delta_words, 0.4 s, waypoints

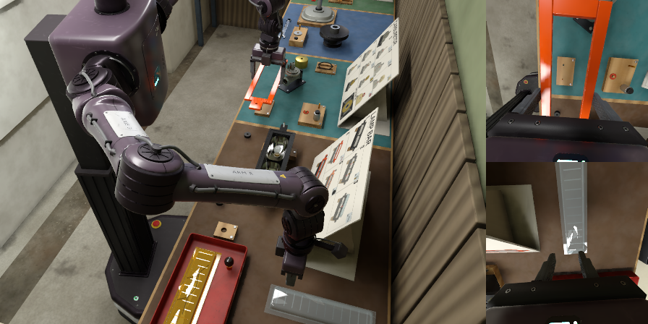R 118 829 442, 0 100 0, -27 0 -96, 44. L 91 792 1201, 0 100 0, 96 0 -28, 97. Base. Camera 950, 0 72 70, 100 0 0

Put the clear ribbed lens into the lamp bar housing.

R right 17 down 21 near 33 tipaway 0 L away 1 tipaway 0 close 9 B500500500
